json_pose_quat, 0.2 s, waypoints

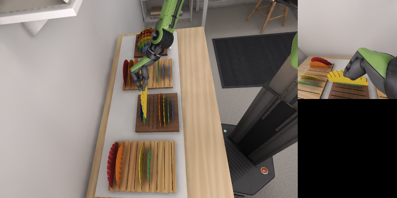R 425 -394 225, 35 51 -79, 74 -67 -10, 0, tips 15 38 124, 17 50 125, 6 44 66, -10 41 59. Base. Camera 560 49 843, -18 -51 -84, -83 54 -15
{"arm": {"position": [0.425, -0.394, 0.225], "rotation": [0.174, -0.870, -0.368, -0.277], "gripper": 0.000, "thumb": [0.015, 0.038, 0.124], "index": [0.017, 0.050, 0.125], "middle": [0.006, 0.044, 0.066], "ring": [-0.010, 0.041, 0.059]}, "base": [0.000, 0.000, 0.000]}

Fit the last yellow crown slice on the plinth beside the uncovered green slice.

{"arm": {"position": [0.425, -0.394, 0.209], "thumb": [0.017, 0.046, 0.122], "index": [0.017, 0.048, 0.124]}}
